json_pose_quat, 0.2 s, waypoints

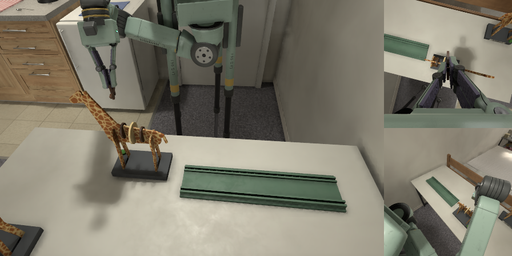R 546 -315 365, 42 0 -91, -1 -100 0, 5. Base. Camera 1120 -151 704, -72 6 -69, 13 99 -5
{"arm": {"position": [0.546, -0.315, 0.365], "rotation": [0.001, -0.977, 0.006, -0.214], "gripper": 0.005}, "base": [0.000, 0.000, 0.000]}

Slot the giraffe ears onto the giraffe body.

{"arm": {"position": [0.525, -0.391, 0.396], "rotation": [-0.021, -0.971, 0.106, -0.214], "gripper": 0.000}}
